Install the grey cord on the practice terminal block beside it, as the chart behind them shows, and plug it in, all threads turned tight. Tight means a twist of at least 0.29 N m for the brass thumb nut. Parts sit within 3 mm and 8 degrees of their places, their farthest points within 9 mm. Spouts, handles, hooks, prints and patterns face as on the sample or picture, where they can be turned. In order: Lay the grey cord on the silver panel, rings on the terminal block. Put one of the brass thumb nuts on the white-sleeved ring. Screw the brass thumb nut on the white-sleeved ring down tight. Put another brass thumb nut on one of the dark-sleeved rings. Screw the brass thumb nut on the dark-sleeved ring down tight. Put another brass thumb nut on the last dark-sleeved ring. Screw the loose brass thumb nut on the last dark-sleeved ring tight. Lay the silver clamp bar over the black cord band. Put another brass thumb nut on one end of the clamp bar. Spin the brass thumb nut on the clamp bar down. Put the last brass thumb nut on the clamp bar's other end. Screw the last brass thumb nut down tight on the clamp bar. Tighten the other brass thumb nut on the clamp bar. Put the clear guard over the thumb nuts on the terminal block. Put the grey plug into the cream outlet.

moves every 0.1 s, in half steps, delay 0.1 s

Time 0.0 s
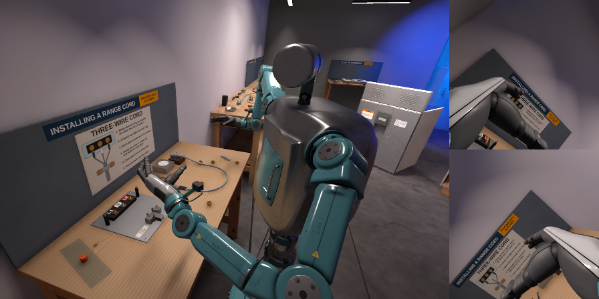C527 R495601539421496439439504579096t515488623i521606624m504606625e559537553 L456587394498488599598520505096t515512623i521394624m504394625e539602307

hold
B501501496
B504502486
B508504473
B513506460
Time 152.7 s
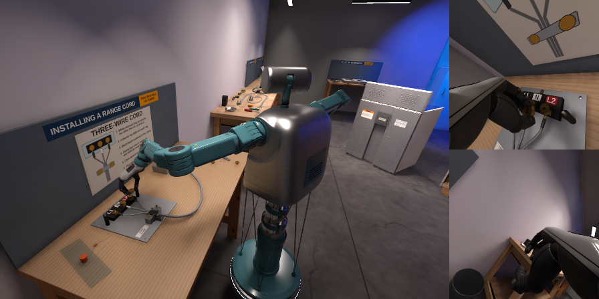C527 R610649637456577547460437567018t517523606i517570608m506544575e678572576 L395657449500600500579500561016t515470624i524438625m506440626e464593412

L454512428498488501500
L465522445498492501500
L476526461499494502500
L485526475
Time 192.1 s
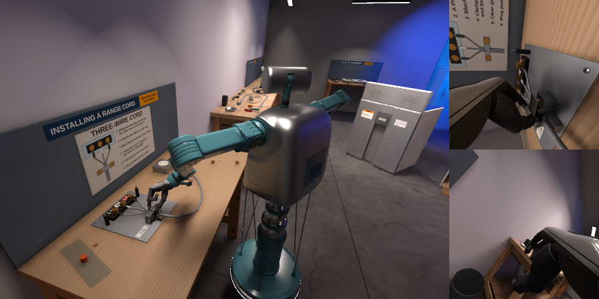C527 R610649637456577547460437567018t517523606i517570608m506544575e678572576 L427667433477574437595504470008t516470624i516439625m507455562e471581403

L500508500
L500510500501498502500
L500512500
L500510500
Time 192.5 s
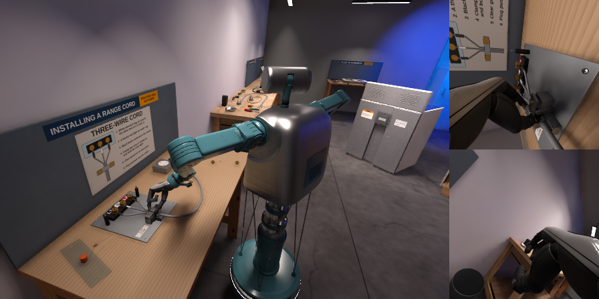C527 R610649637456577547460437567018t517523606i517570608m506544575e678572576 L426668433476574437595505470008t515470624i516439625m507455562e471582403

L500506500
hold
hold
Lt503487496i502513496
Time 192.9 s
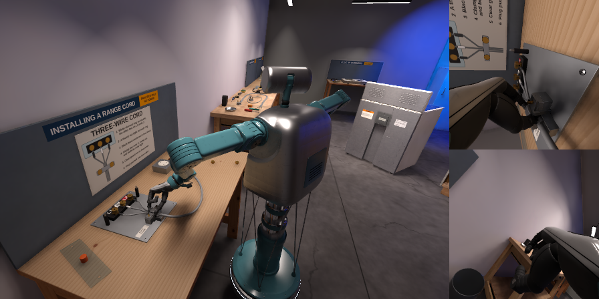C527 R610649637456577547460437567018t517523606i517570608m506544575e678572576 L426669433476574437595505470008t515470624i516439625m507455562e470583404

L500502500500498500500t501495499i501505499
Lt500501500i500499500
L500502500500498500500t500502500
L500498500500500500500t501502500i500499500
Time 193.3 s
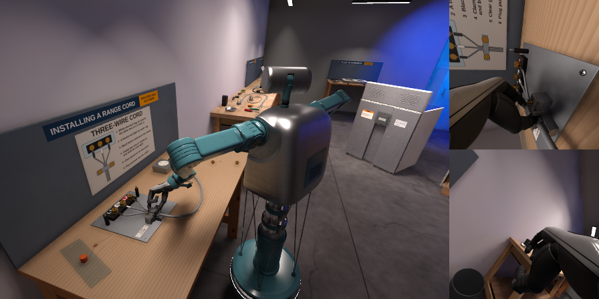C527 R610649637456577547460437567018t517523606i517570608m506544575e678572576 L426669433477574437596505471009t514470624i516437626m507455562e470584404

L500496500500504500500t501503500i500498500
L499490498t501506500i500493499m500500502
L499484498t500507500i499492499m500501506
L500478500t500504500i499494500
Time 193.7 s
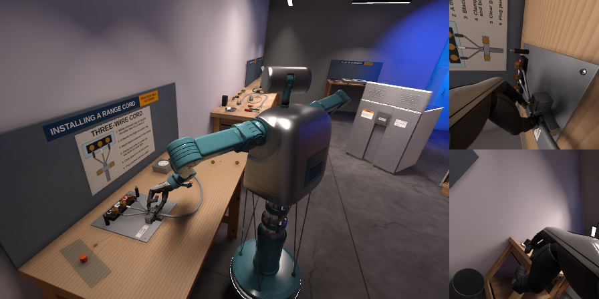C527 R610649637456577547460437567018t517523606i517570608m506544575e678572576 L426668433476574437595505470015t515474624i516434625m507455563e471582403

L501476502m500500506
L500468500m500500506
L500462500
L500460500
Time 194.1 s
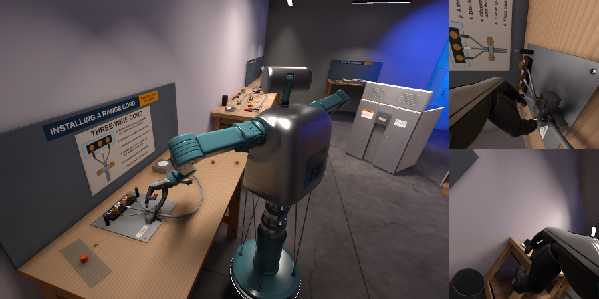C527 R610649637456577547460437567018t517523606i517570608m506544575e678572576 L426663433476574437595505470021t515478624i515428625m507456571e472579402

L500462500m500500502
L500466500e515480487
L500472500
L500486500
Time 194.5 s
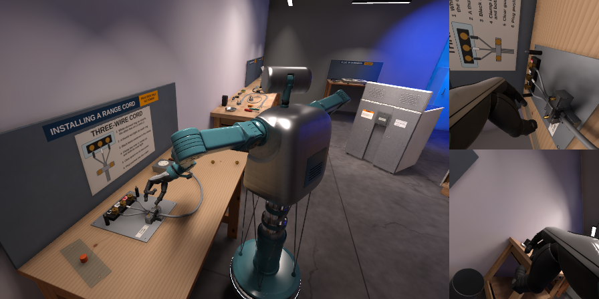C527 R610649637456577547460437567018t517523606i517570608m506544575e678572576 L426655433476574437595505470021t515478624i515428625m507456574e475573400

L500496500
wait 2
Lt500501501i500498501
Lt500508502i501490502m499499510
Lt500520502i503479501m498487534
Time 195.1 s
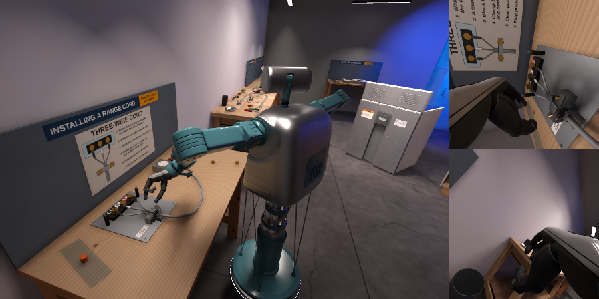C527 R610649637456577547460437567018t517523606i517570608m506544575e678572576 L427653433476574437595505470022t515479624i515427626m507456574e476572400

Lt500528499i507473499m498462547
Lt501525497i506479497m498445537
Li506487497m502451517
hold
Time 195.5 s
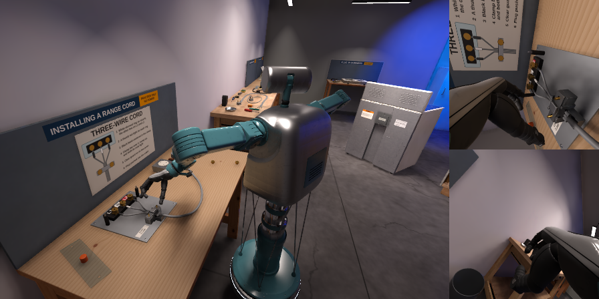C527 R610649637456577547460437567018t517523606i517570608m506544575e678572576 L427653433476574437595505470079t515505625i521399626m504423623e476572400

Lm502488499
hold
Lm500498500
L491500513502500499500t500490501i500506501m500506500
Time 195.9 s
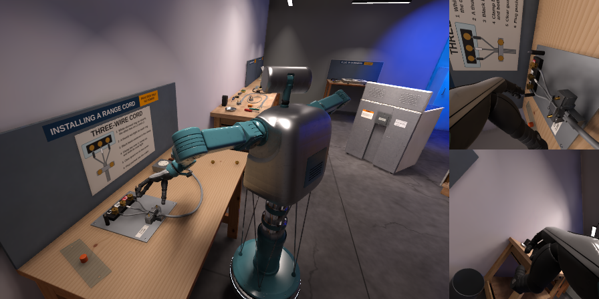C527 R610649637456577547460437567018t517523606i517570608m506544575e678572576 L427653433476574437595505470096t516512623i524394624m506394625e476572400

L480500537506500498500t500485501i500512501m500512500
L478500567509502495500t499485501i500512501m500512500
L487502593513502494500t499488500i500512500m500512500
L501502612515502494500t500488500i500511500m500512500
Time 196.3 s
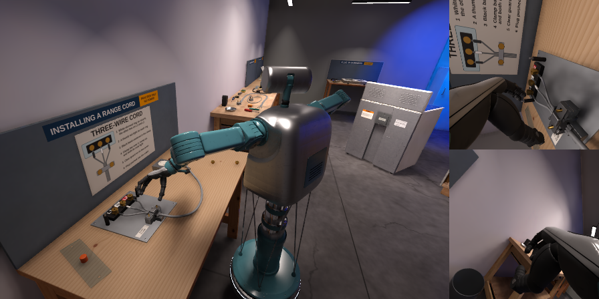C527 R610649637456577547460437567018t517523606i517570608m506544575e678572576 L424653440477577440595505470079t515498624i524405626m506404625e473577402

L517502622517502493500t500487500i500511500m500512500
L532502626517504493500t500488500i500511500m500512500
L543502625517504493500t500491500i500511500m500512500
L552502622517504493500t500500499i500501500m500501500
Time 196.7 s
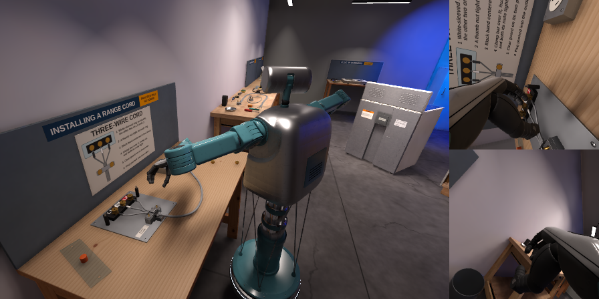C527 R610649637456577547460437567018t517523606i517570608m506544575e678572576 L427654466480584450595503469050t515484625i524419626m506419625e465593412

L560502620517502493500t501494499i500504499m500503499
L566504614515502494500t500498500i500504500m500504500e479564593
L569502607515502494500t500497500i500504500m500503500
L573502600517504493500t500491498i499506499m500506499
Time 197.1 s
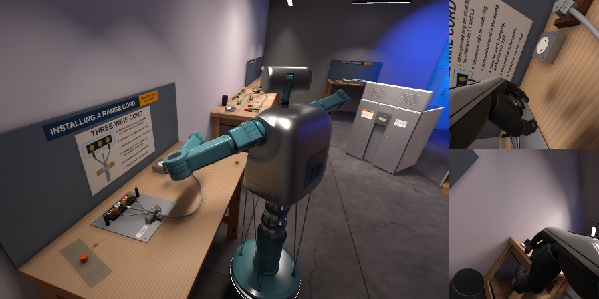C527 R610649637456577547460437567018t517523606i517570608m506544575e678572576 L440655491484591461594502467038t516478624i524426625m506425625e459609430

L576504590517504493500t500501500i500501500m501500500e495536585
L576504584517502493500t500495499i500503499m500503499e489506584
L574502583517502493500t500505501i501499501m500499501e487486585
L569502580516504491500t500503501e497490582
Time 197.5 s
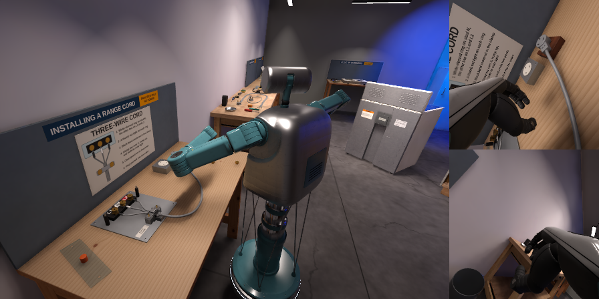C527 R610649637456577547460437567018t517523606i517570608m506544575e678572576 L456656511488595472594502465031t515475623i523429625m507428625e458616449

L566504577516504491500m500499501e505502576
L561504580516502491500e508500577
L556504586516502491500e506484579
L551504591517502493500e507470581
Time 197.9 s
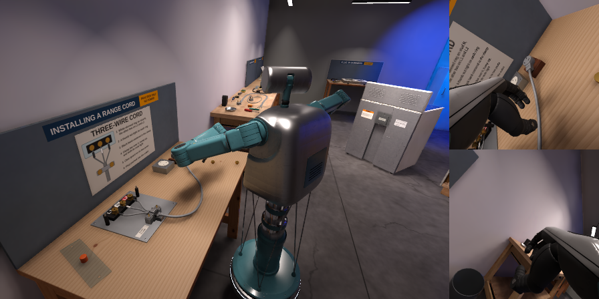C527 R610649637456577547460437567018t517523606i517570608m506544575e678572576 L470656529493598483593501463035t515478624i524428626m506428625e458615466

L548506592517502493500e514476577
L543514583515502494500e523496564
L535524571513502494500e527514549
L527534557509502495500e525522536
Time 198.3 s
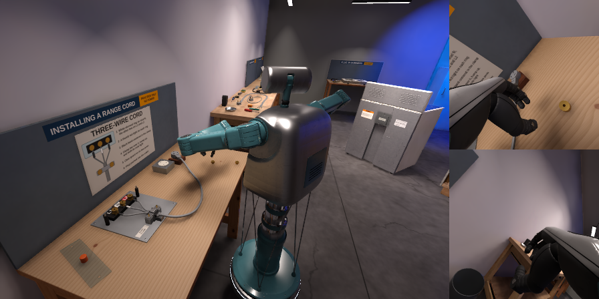C527 R610649637456577547460437567018t517523606i517570608m506544575e678572576 L481658548498600494593500462035t515478624i524428626m506428625e462611482

L520544542506502498500e522524525
L513546530504502499500e520522517
L511540522504502499500
L508528514
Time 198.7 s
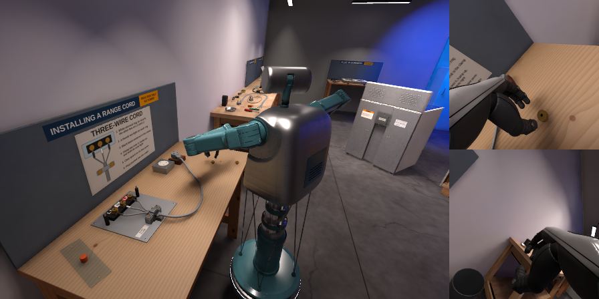C527 R610649637456577547460437567018t517523606i517570608m506544575e678572576 L485666558500600499592500461035t515478624i524428626m506428625e467615488

L504512505502500499500
hold
hold
hold
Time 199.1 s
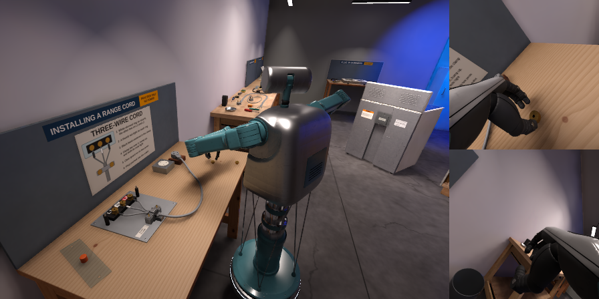C527 R610649637456577547460437567018t517523606i517570608m506544575e678572576 L486670560500600500592500461035t515478624i524428626m506428625e468617489

L500506500
L500512500
L499516498
L499520498
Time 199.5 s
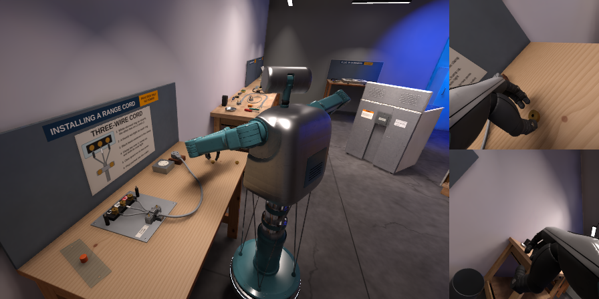C527 R610649637456577547460437567018t517523606i517570608m506544575e678572576 L486672560500600500592500461035t515478624i524428626m506428625e469618489

L500520500
L502520499
L500516500
L500512500
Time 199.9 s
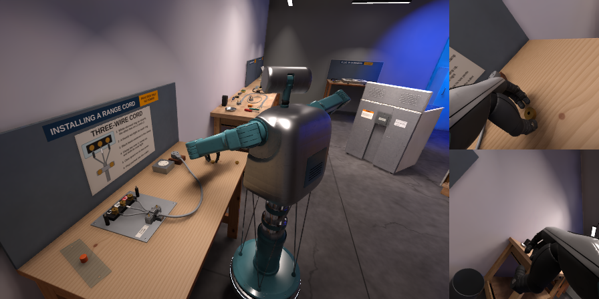C527 R610649637456577547460437567018t517523606i517570608m506544575e678572576 L486676559500600500592500461035t515478624i524428626m506428625e469620488

L500506500
hold
hold
L500500500t500495500i500507500m500505500
hold
